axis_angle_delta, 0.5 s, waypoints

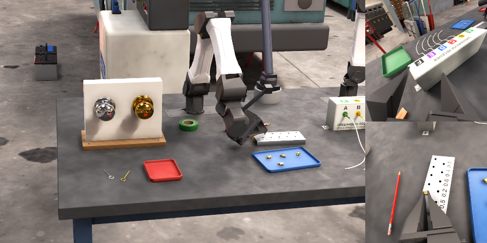R 336 -161 859, -22 65 -73, 96 29 -3, 8. L 274 364 933, 79 -49 -37, -61 -68 -41, 75. Camera 1931 -910 1603, -88 27 -39, 28 96 3

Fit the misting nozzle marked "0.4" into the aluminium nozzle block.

right position: -0.1 0.0 -0.5; rotation: 0.27 0.96 0.08 0.8; gripper: 2.3
